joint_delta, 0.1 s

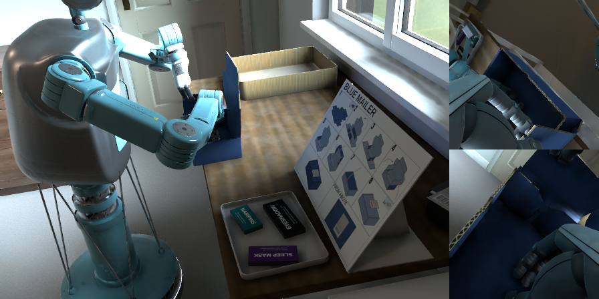R joints 73 26 -84 104 69 -52 -10, 430 20 767, 1 0 -100, 10 99 0, 18, tips 15 30 124, 21 64 125, 4 63 125. L joints 54 41 -42 142 66 -100 -13, 365 148 881, 19 28 -94, -9 96 27, 0, tips 15 -33 123, 20 -46 123, 4 -46 125. Torso joints 217. Base. Camera 415 -1221 1457, 3 86 -50, 99 -10 -10

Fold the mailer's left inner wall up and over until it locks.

R488501493491495510493502t503499501i500501501m500500500 L509518459491483494493500t502484494i500509496m500506497 T499 B500500500
